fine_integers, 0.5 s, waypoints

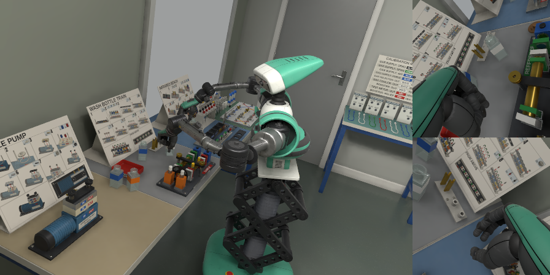R 499 -245 135, 0 -1 -100, 96 28 0, 16, tips 15 31 125, 24 62 125, 6 62 125, -10 40 66, -21 39 59. L 500 151 137, 1 -1 -100, -48 88 -1, 0, tips 21 -44 80, 18 -48 125, 6 -44 74, -10 -40 66, -22 -38 60. Base. Camera 255 1543 882, 5 -91 -42, -98 -14 17
49904,-24542,13488,18828,25080,-47,1627,1511,3111,12482,2381,6236,12535,612,6239,12543,-966,4017,6565,-2133,3944,5910,50034,15131,13720,-7748,30386,-181,0,2100,-4447,8032,1757,-4766,12452,633,-4362,7427,-1040,-4004,6615,-2203,-3840,6000,0,0,0

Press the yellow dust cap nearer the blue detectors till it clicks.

49902,-24535,13462,18831,25080,-45,1610,1528,3115,12485,2379,6163,12535,610,6201,12540,-970,4034,6567,-2131,3971,5916,50088,15247,13478,-7872,30279,-77,0,2138,-4410,8039,1673,-4772,12436,639,-4364,7506,-965,-3949,6613,-2247,-3816,6027,1,0,-1
